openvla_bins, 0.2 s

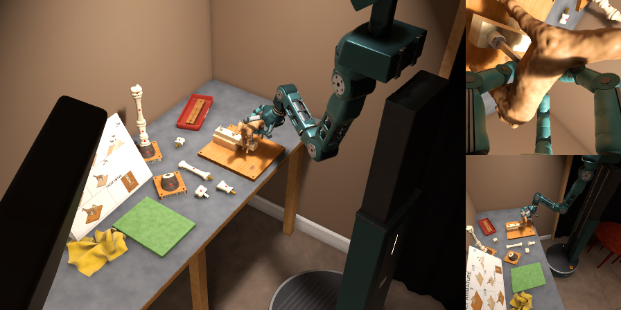R 76 -136 2117, -70 16 70, -48 -83 -28, 48, tips 0 -43 153, 25 14 150, -22 12 149. Base. Camera 2252, 0 -76 -65

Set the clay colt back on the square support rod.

128 130 130 128 128 128 57 128 128 128 128 128 128 128 128 128 128 128 128
